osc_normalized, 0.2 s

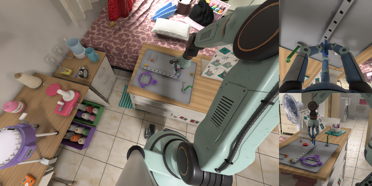R 497 54 113, 0 0 -100, 100 -9 0, 3, tips 0 -10 146, 9 5 146, -8 4 146. Base. Camera 26 225 704, 35 10 -93, 26 -96 0

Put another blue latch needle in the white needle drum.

[0.000, 0.000, 0.023, 0.000, 0.000, 0.000, 1.00, 0.000, 0.000, 0.000, 0.000, 0.000, 0.000, 0.000, 0.000, 0.000, 0.000, 0.000, 0.000]
